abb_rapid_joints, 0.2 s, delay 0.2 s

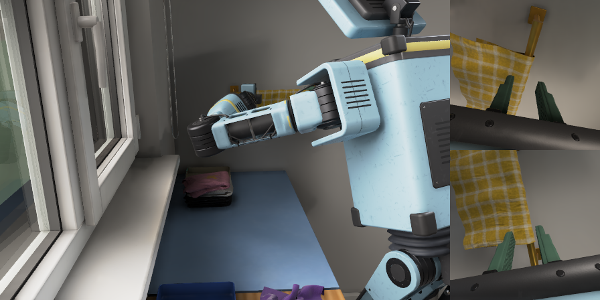R joints 47 2 -41 122 -34 -72 -53, 547 -52 1131, 100 3 -3, 3 -1 100, 34. L joints 82 51 -66 106 -160 15 -35, 630 140 1133, 78 -63 -3, 3 -1 100, 35. Torso joints 465. Base. Camera -769 917 1416, 87 -40 -30, -43 -90 -3
T_ROB_R: MoveAbsJ [47.4,1.6,-41.0,122.5,-34.2,-72.4,-53.3], vmax, fine, tool0;
T_ROB_R: g_MoveTo 33.6;
T_ROB_L: MoveAbsJ [82.3,50.6,-66.2,106.5,-160.5,15.1,-34.7], vmax, fine, tool0;
T_ROB_L: g_MoveTo 34.9;
Set_torso [464.7];
Set_base [0.0,0.0,0.0];

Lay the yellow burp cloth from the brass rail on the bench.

T_ROB_R: MoveAbsJ [49.3,2.2,-39.1,119.4,-32.0,-70.1,-52.8], vmax, fine, tool0;
T_ROB_L: MoveAbsJ [83.0,47.1,-65.3,102.0,-154.3,14.7,-41.9], vmax, fine, tool0;
Set_torso [463.9];
Set_base [0.2,0.0,0.0];
